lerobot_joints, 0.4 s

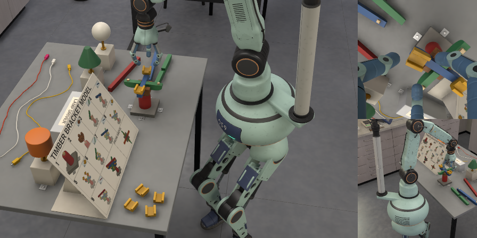R joints 52 3 121 10 51 -109, 224 -290 197, 1 0 -100, 63 78 0, 56, tips 0 -36 147, 31 18 147, -31 18 147. Torso joints 249. Base. Camera 955 967 1225, -42 -60 -68, -82 58 -1
{"j1.pos": 52.4, "j2.pos": 2.7, "j3.pos": 120.8, "j4.pos": 9.7, "j5.pos": 50.8, "j6.pos": -109.2, "grip.pos": 39, "thumb_x.pos": 0.0, "thumb_y.pos": -35.6, "thumb_z.pos": 146.7, "index_x.pos": 31.2, "index_y.pos": 17.9, "index_z.pos": 147.0, "middle_x.pos": -31.2, "middle_y.pos": 17.6, "middle_z.pos": 146.9, "t1.pos": 249.1, "forward.pos": 0.0, "left.pos": 0.0, "turn_left.pos": 0.0}

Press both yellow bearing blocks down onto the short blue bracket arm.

{"j1.pos": 51.2, "j2.pos": 4.8, "j3.pos": 121.4, "j4.pos": 9.4, "j5.pos": 48.2, "j6.pos": -108.7, "grip.pos": 39, "thumb_x.pos": 0.0, "thumb_y.pos": -35.7, "thumb_z.pos": 146.7, "index_x.pos": 31.2, "index_y.pos": 18.1, "index_z.pos": 146.9, "middle_x.pos": -31.4, "middle_y.pos": 17.6, "middle_z.pos": 146.8, "t1.pos": 249.1, "forward.pos": 0.0, "left.pos": 0.0, "turn_left.pos": 0.0}
